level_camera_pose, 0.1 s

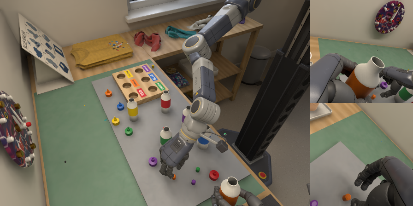R 57 660 332, 0 100 0, -80 0 -60, 22, tips 15 29 125, 24 65 125, 7 65 125, -10 41 66, -22 39 59. L 167 539 213, -32 50 80, 93 1 37, 18, tips 15 -29 124, 23 -61 124, 6 -63 126, -10 -43 56, -22 -42 51. Base. Camera 731, -1 71 70, 100 1 0
R514665333500600500420500440022t500500500i500500500m500500500r500500500l500500500 L542635303468550580593501537018t500500500i500500500m500500500r500500500l500500500 B500500500

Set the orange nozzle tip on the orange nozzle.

L550626297478550584597500525004t502485496i499506498m500508497l501501500
